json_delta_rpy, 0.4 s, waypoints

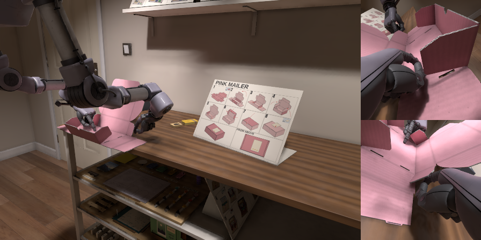R 451 -227 817, 6 12 -99, 38 92 13, 0, tips 33 78 94, 26 110 121, 5 41 64, -11 37 59, -27 36 54. L 422 117 801, 1 -13 -99, -6 99 -13, 0, tips 33 -78 94, 26 -110 121, 5 -40 64, -11 -38 58, -27 -36 54. Base. Camera -379 -879 1217, 84 47 -29, 49 -87 2

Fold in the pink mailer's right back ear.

{"right": {"position": {"x": -36.8, "y": 31.0, "z": 23.1}, "rotation": {"roll": 0.3, "pitch": 0.1, "yaw": -7.3}, "index": {"index_x": -0.1, "index_y": 0.9, "index_z": -0.5}, "middle": {"middle_x": 0.0, "middle_y": 0.1, "middle_z": 0.0}, "ring": {"ring_x": 0.4, "ring_y": 0.1, "ring_z": -0.1}, "little": {"little_x": 0.0, "little_y": 0.0, "little_z": -0.1}}, "left": {"position": {"x": -2.9, "y": 3.5, "z": -10.0}, "rotation": {"roll": 3.0, "pitch": 0.0, "yaw": 0.7}, "index": {"index_x": -2.0, "index_y": 18.6, "index_z": 3.9}, "middle": {"middle_x": 0.0, "middle_y": -0.1, "middle_z": 0.0}, "ring": {"ring_x": 0.2, "ring_y": 0.0, "ring_z": -0.1}, "little": {"little_x": 0.2, "little_y": 0.0, "little_z": 0.7}}}
